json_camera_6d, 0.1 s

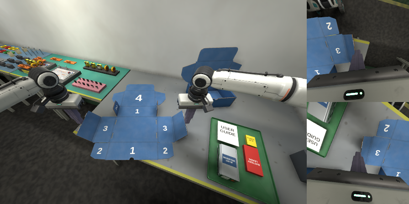R 170 93 572, 1 68 73, -100 1 1, 0. L -371 95 570, -2 68 73, -100 0 -2, 0. Base. Head 0 47. Camera 561, 0 -68 -73
{"right": {"position": [0.170, 0.093, 0.572], "rotation": [0.001, 0.731, -0.682, -1.000, 0.009, 0.008], "gripper": 0.000}, "left": {"position": [-0.371, 0.095, 0.570], "rotation": [0.010, 0.733, -0.680, -1.000, -0.003, -0.018], "gripper": 0.000}, "base": [0.000, 0.000, 0.000], "head": [-0.005, 0.820]}

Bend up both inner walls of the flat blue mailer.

{"right": {"position": [0.137, 0.086, 0.564], "rotation": [0.005, 0.732, -0.681, -1.000, 0.003, -0.004], "gripper": 0.000}, "left": {"position": [-0.338, 0.087, 0.564], "rotation": [0.006, 0.733, -0.680, -1.000, 0.005, -0.004], "gripper": 0.000}, "base": [0.000, 0.000, 0.000], "head": [-0.005, 0.820]}
